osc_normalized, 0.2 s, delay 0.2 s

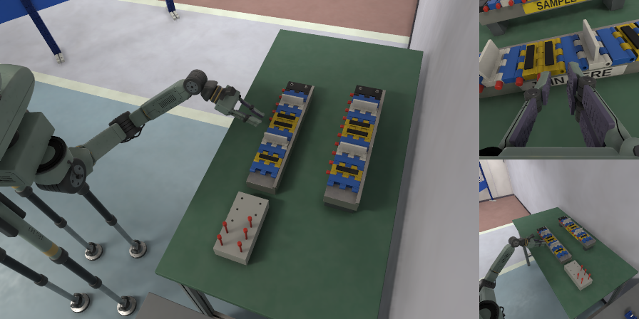R 819 273 73, 84 -30 -46, -41 -89 -17, 22. Base. Camera 874 -586 1035, -9 58 -81, 100 3 -9

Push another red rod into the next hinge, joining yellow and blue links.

[-0.011, -0.269, 0.088, 0.431, -0.042, -0.276, 0.64, 0.000, 0.000, 0.000]
